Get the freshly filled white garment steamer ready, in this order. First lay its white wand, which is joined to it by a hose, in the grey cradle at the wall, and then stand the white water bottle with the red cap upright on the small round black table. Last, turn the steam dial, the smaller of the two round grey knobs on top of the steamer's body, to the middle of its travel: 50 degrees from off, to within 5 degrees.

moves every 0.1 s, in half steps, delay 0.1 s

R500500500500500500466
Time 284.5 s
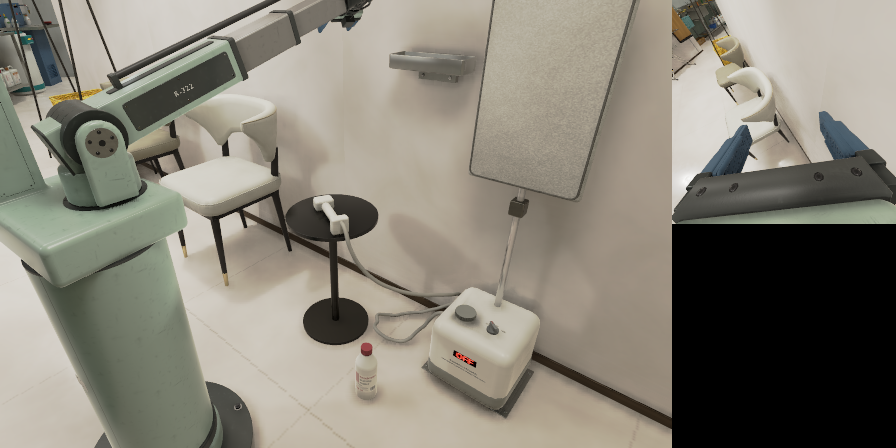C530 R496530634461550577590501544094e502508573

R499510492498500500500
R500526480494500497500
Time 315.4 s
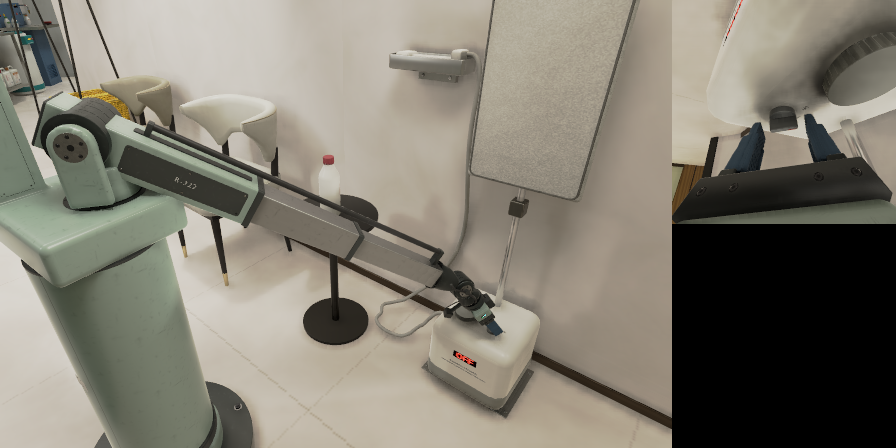C530 R623741501560580509484500599056e568683491

hold
hold
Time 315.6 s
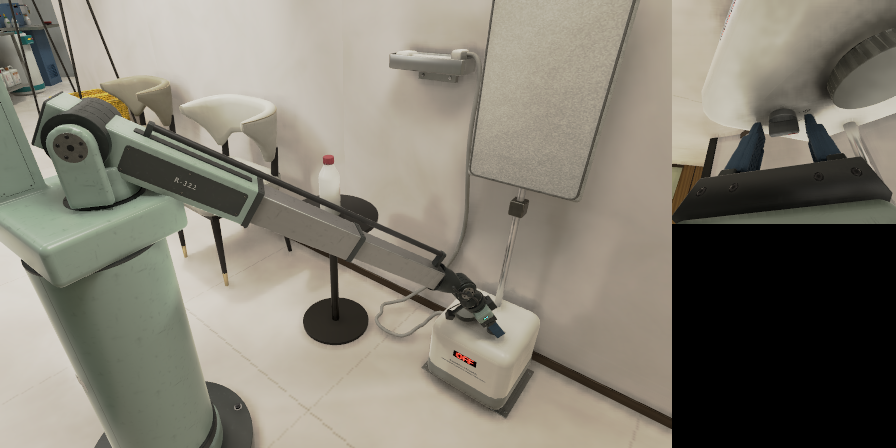C530 R624742501560580509484500599056e569683491

R500500500500500500460
R500500500500500500460
R500500500500500500460
hold
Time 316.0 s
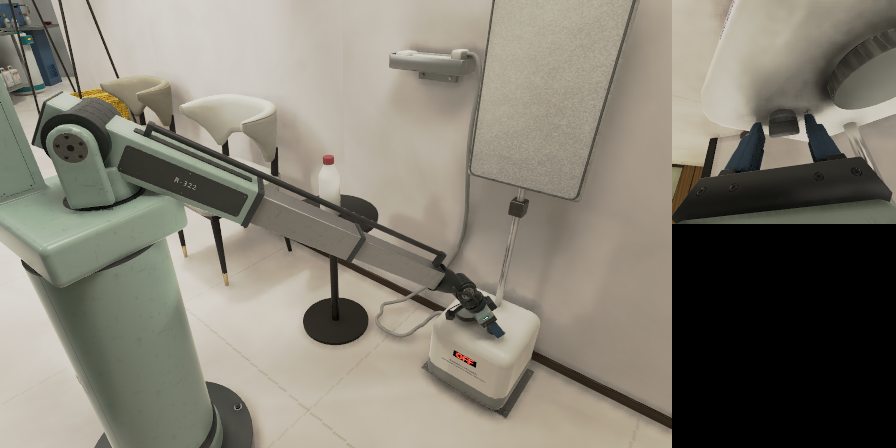C530 R623742501560580509484500599056e569683491

hold
R500500500500500500460
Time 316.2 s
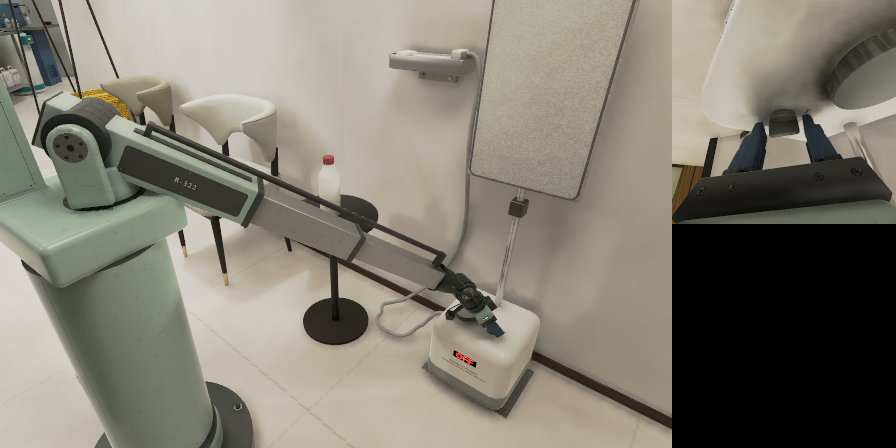C530 R623742501560580509484500599042e569683491

R500500500500500500461
hold
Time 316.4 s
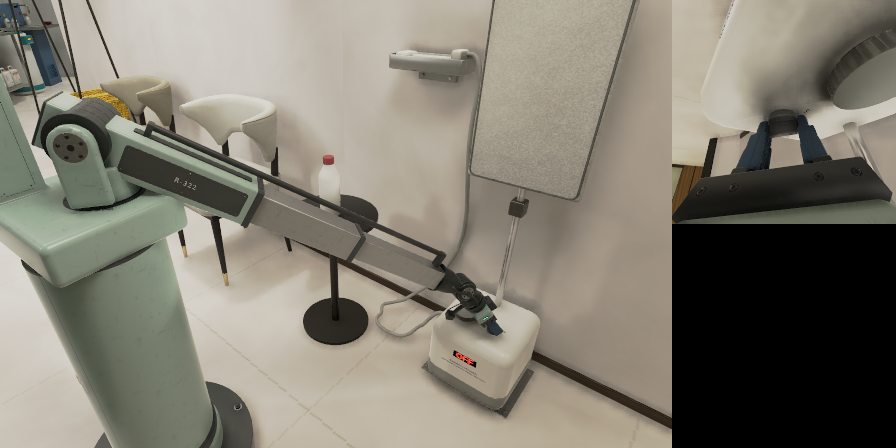C530 R623742501560580509484500599038e569683491

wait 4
R500500498500508500500
R500500498500518500500
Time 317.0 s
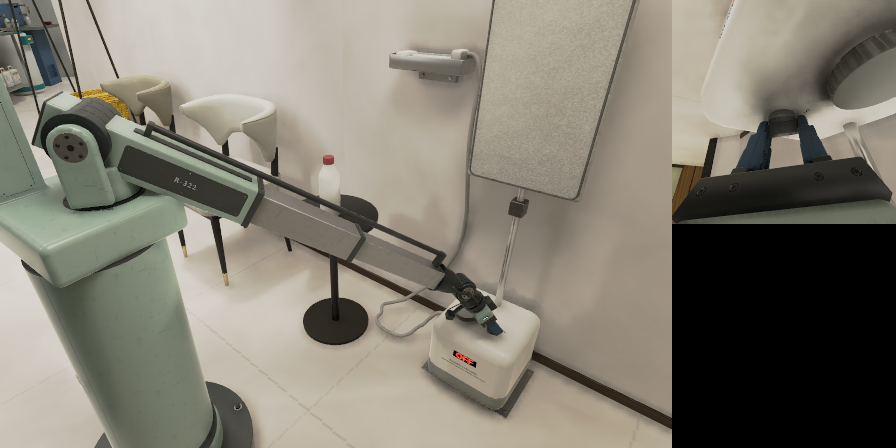C530 R623742501560580509485500599038e568683492

R500500498500528500500
R500500496500536500500
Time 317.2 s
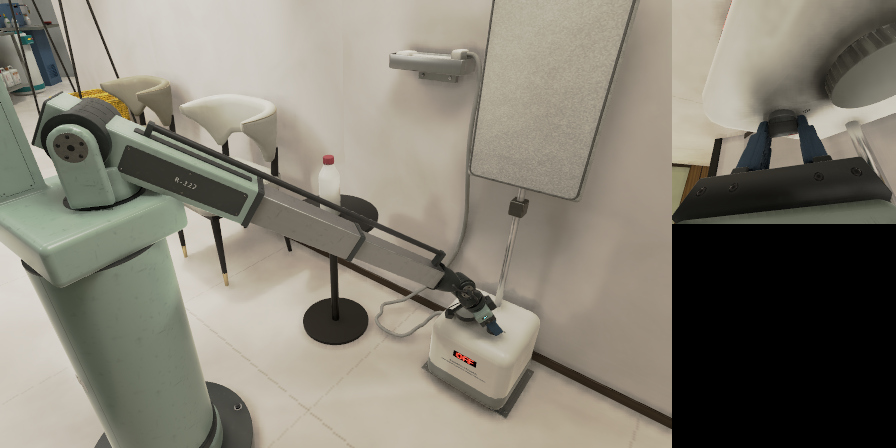C530 R623742501560580504493500600038e568683495

R500500496500540500500
R500500496500538500500
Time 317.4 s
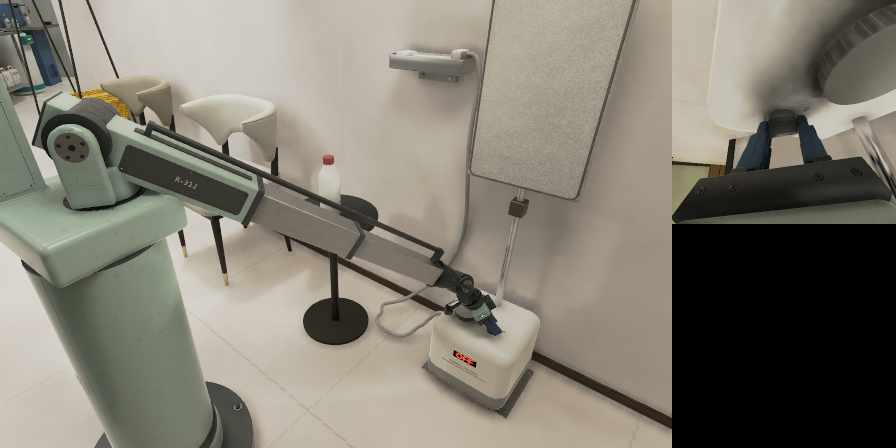C530 R623742501560580496507500600038e568683499

R500500496500540500500
R500500496500540502500
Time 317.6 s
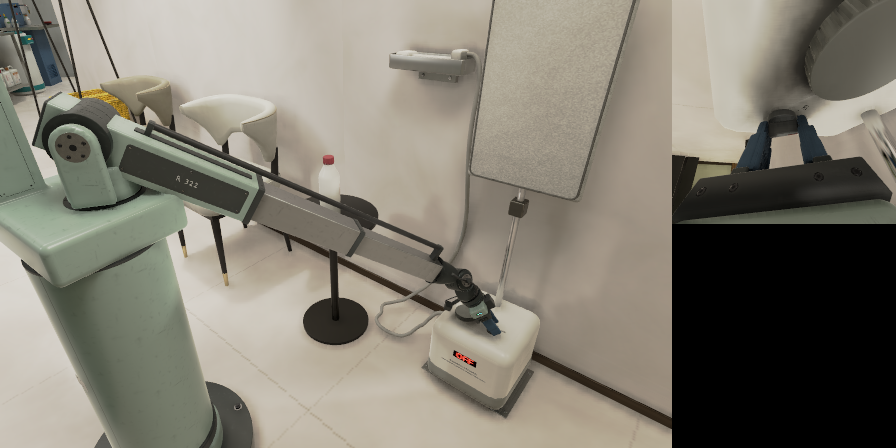C530 R623742500559580485524500597038e569683503

R500500496500538502500
R498500496500538500500
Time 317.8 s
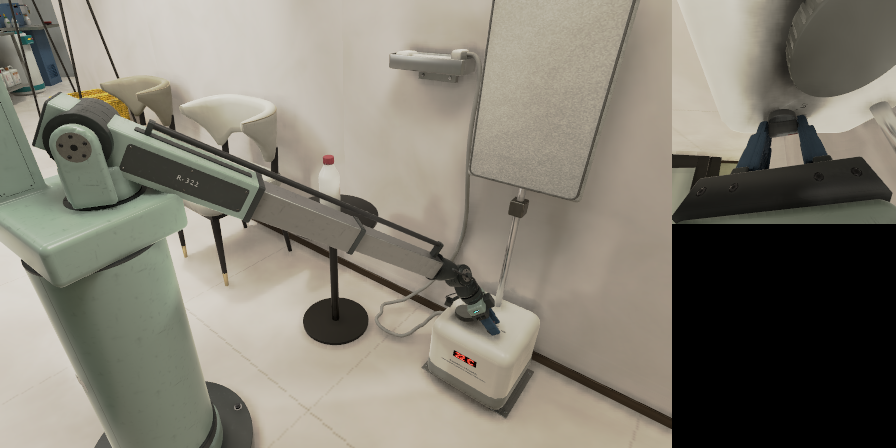C530 R623742500556580479535500594038e571683507

R498500496500538500500
R498500496500538500500
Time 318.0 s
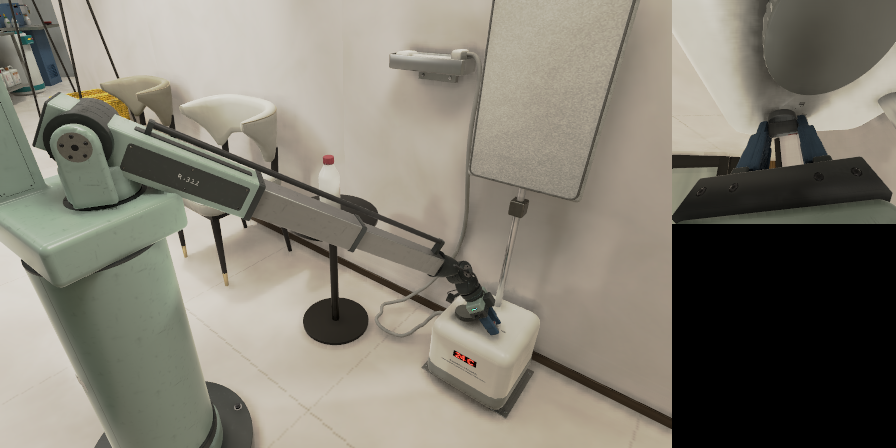C530 R623742500552580470551500586038e573684511

R498500498500532500500
R498500498500524500500
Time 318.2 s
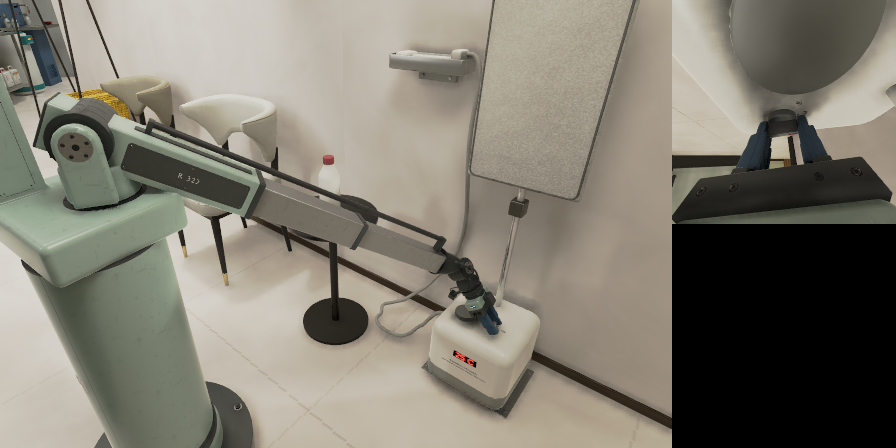C530 R623742499548580463561500579038e575684514

R500500498500514500500
hold
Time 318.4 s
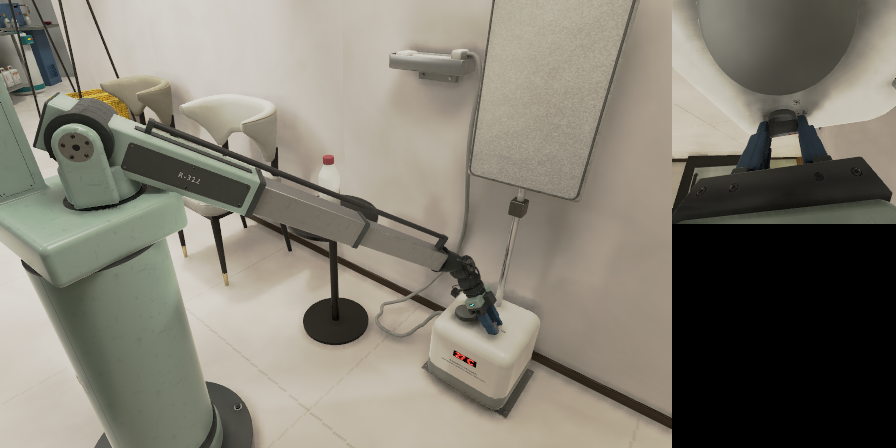C530 R623742499546580461565500576038e576684515

hold
R500500500500498500518
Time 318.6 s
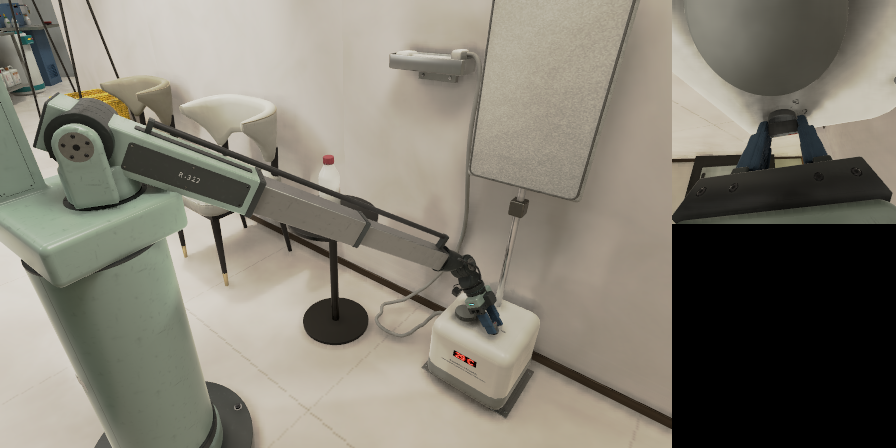C530 R623742499546580460566500575038e576684515

hold
hold
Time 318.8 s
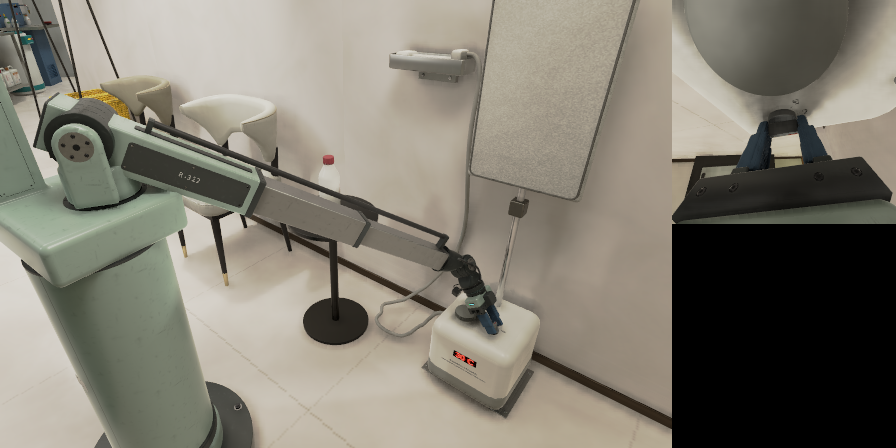C530 R623742499546580461565500576038e576684515

hold
hold
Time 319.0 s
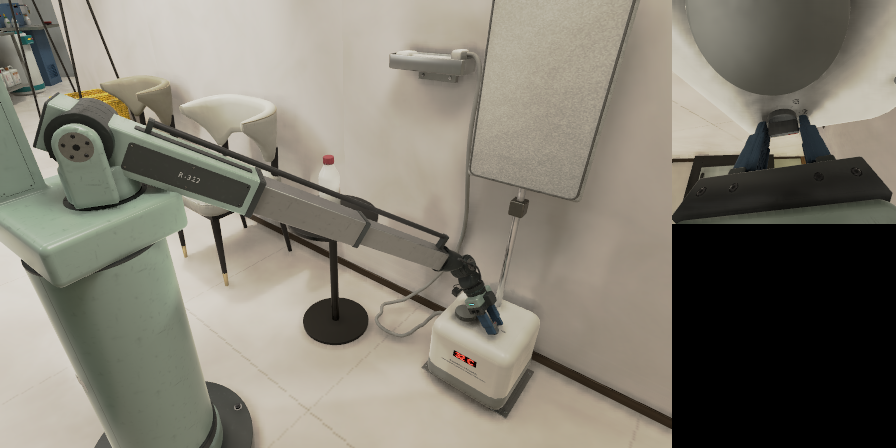C530 R623742499546580461565500576055e576684515

hold
R498498502
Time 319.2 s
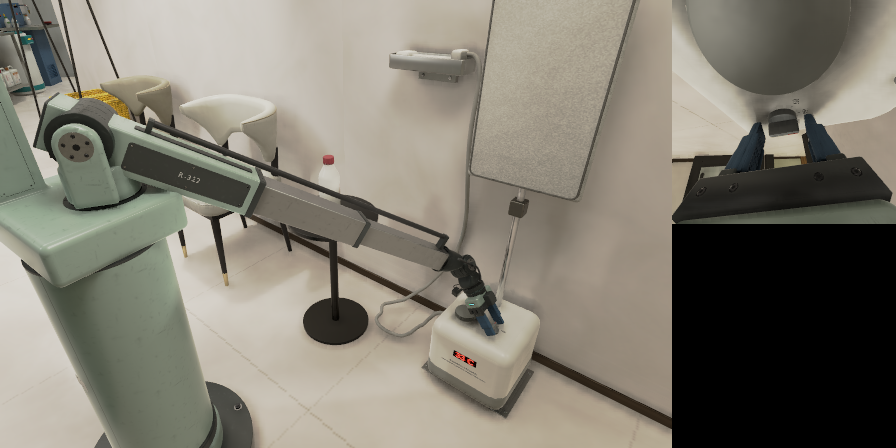C530 R623742499546580461565500576056e576684515

R491484509
R480466516
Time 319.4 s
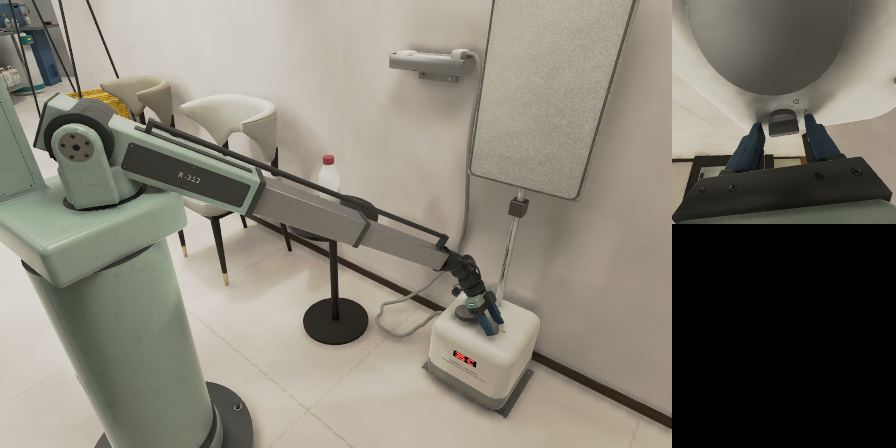C530 R623742500546580461565500576056e575683516

R469444527
R460428536
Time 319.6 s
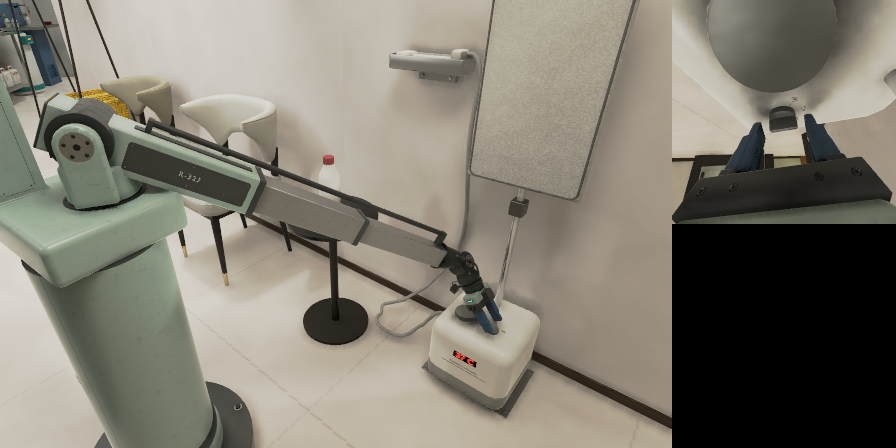C530 R620738501546580461565500576056e572678518

R457424539
R462436532
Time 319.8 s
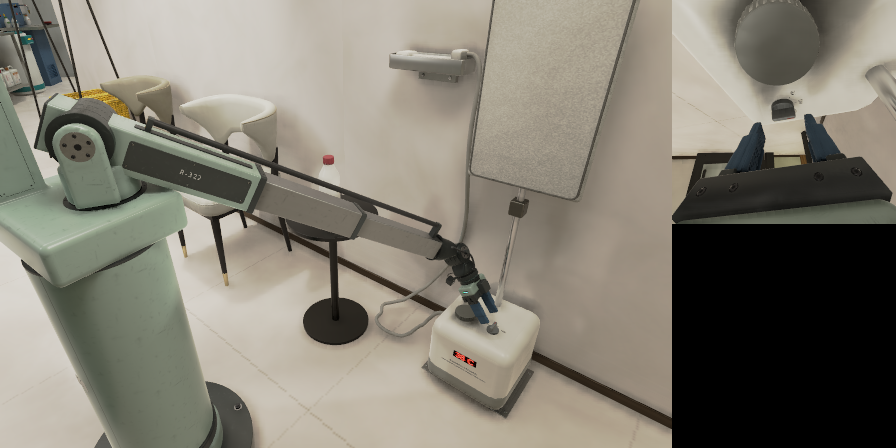C530 R614727507546580461565500576056e567670521

R473454521
R484470516
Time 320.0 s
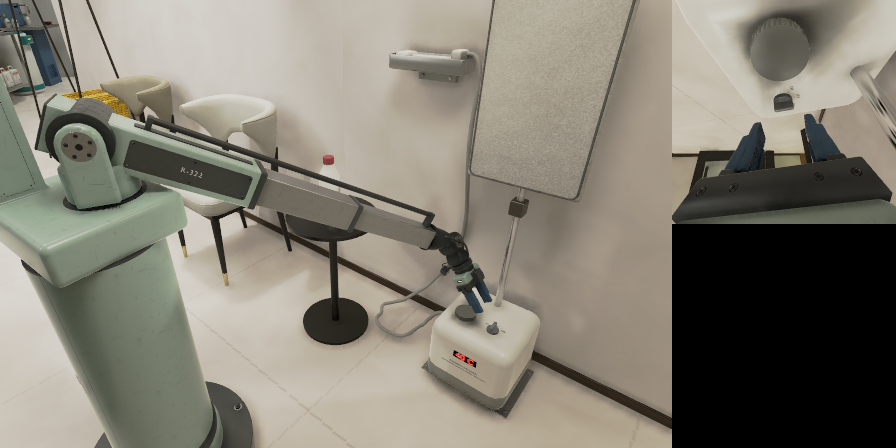C530 R611722509546580461565500576056e564665524

R493488507
hold
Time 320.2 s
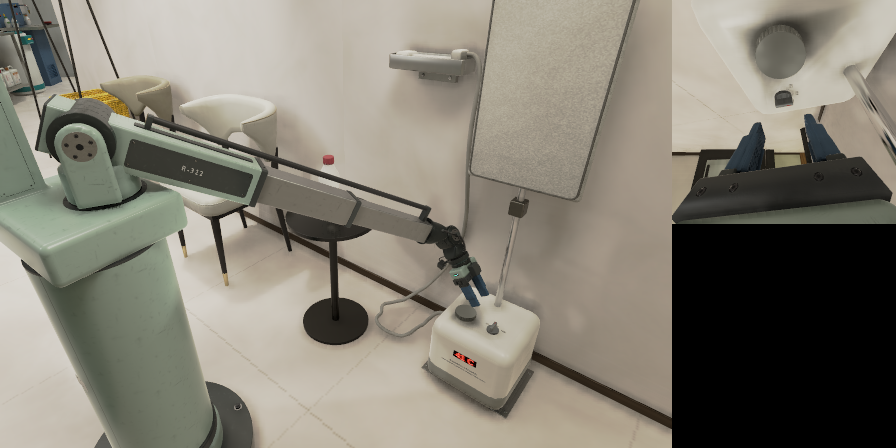C530 R611720510546580461565500576056e563663524

hold
hold
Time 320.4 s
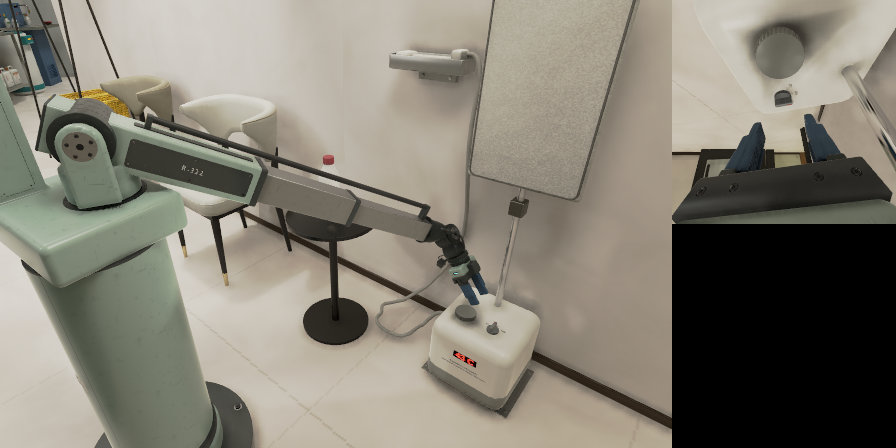C530 R610720510546580461565500576056e563663524

hold
hold
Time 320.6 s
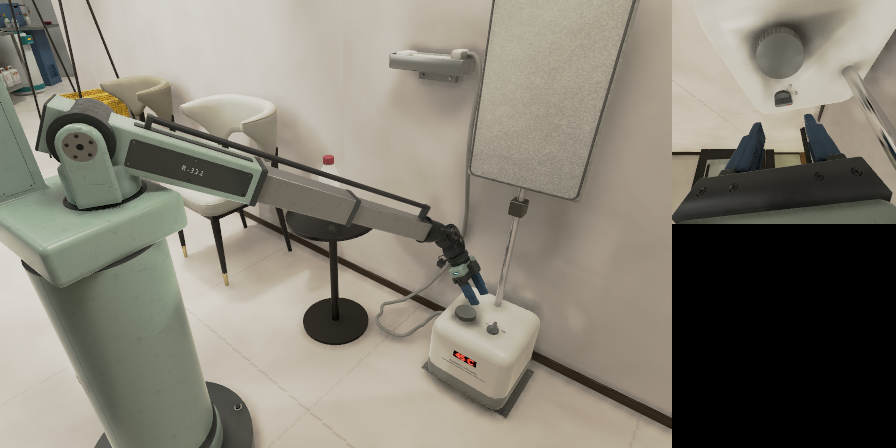C530 R611720510546580461565500576056e563663524

hold
hold
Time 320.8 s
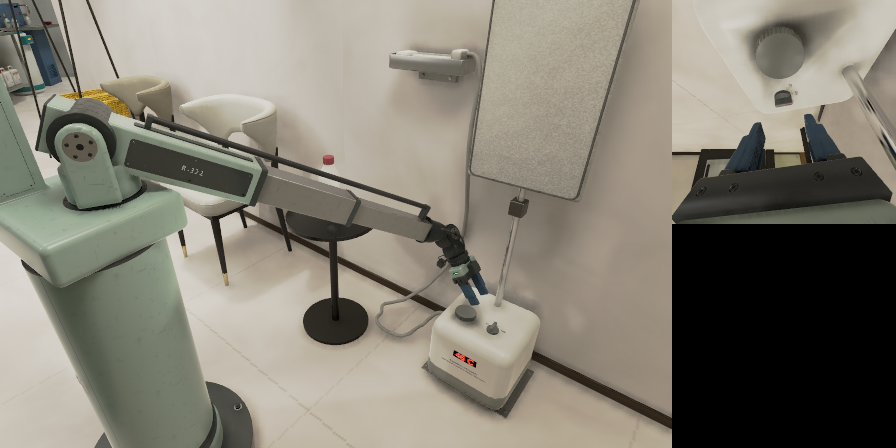C530 R611720510546580461565500576056e563663524

hold
hold
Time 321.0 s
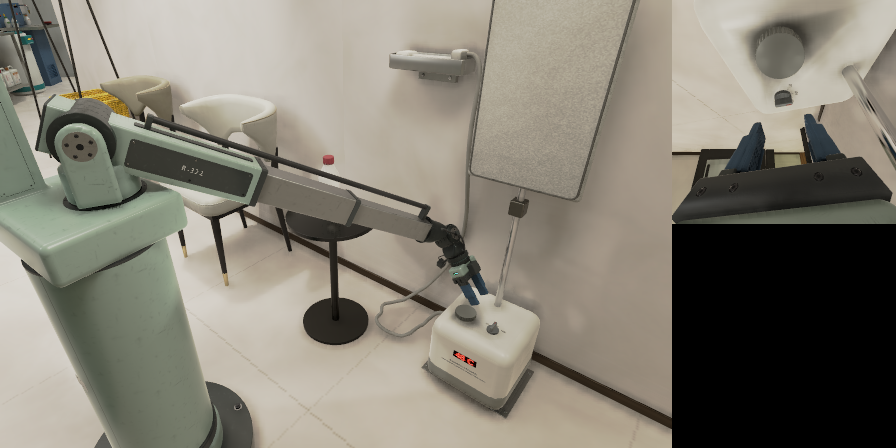C530 R611720510546580461565500576056e563663524

hold
hold
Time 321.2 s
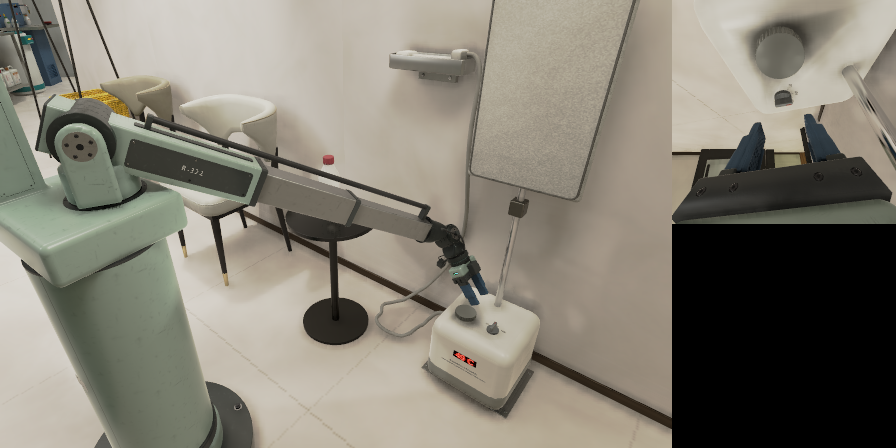C530 R611720510546580461565500576056e563663524

hold
hold
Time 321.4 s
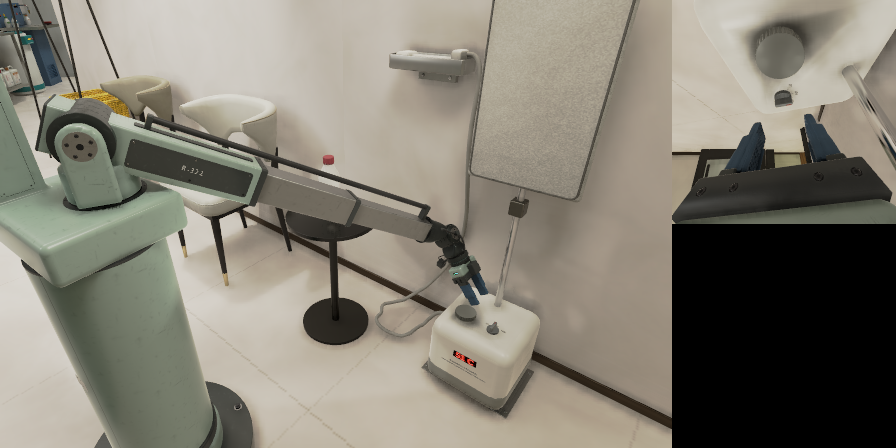C530 R611720510546580461565500576056e563663524

hold
hold
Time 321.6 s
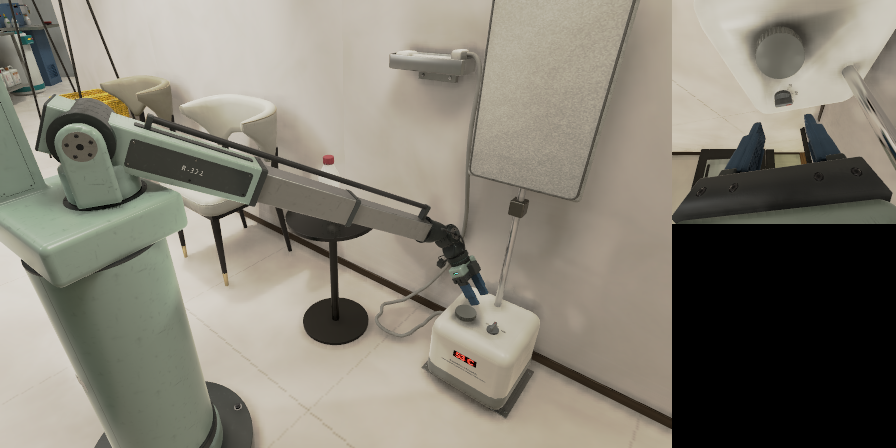C530 R611720510546580461565500576056e563663524

hold
hold
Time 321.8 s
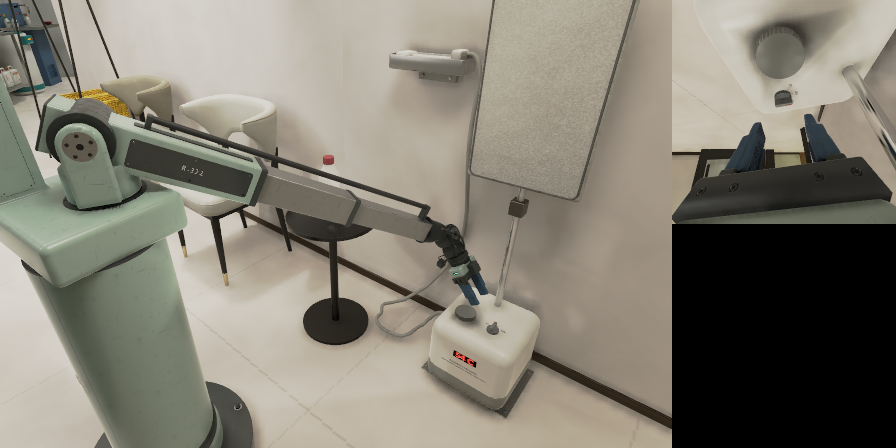C530 R611720510546580461565500576056e563663524

done
